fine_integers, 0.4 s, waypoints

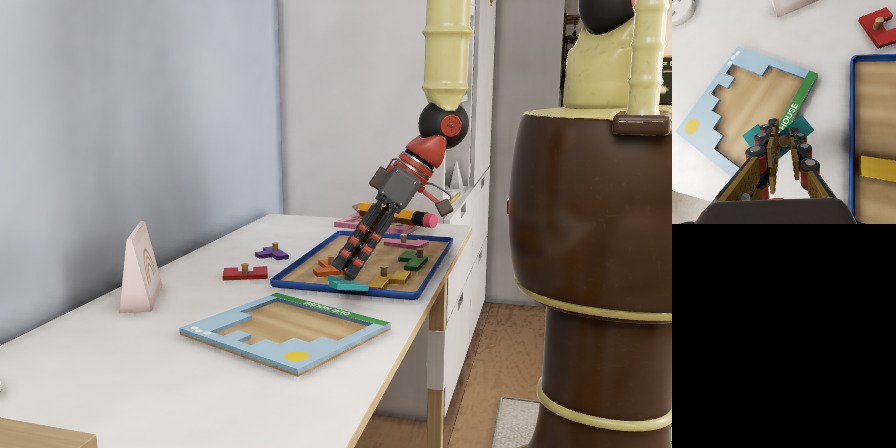R 400 337 90, 47 32 -82, 31 -93 -18, 12. Camera -53 1347 400, 42 -88 -22, -91 -42 -1
39978,33685,8964,-27431,-3673,-7788,1241

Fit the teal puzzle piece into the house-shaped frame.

38066,39734,6348,-27236,-9527,-6824,746
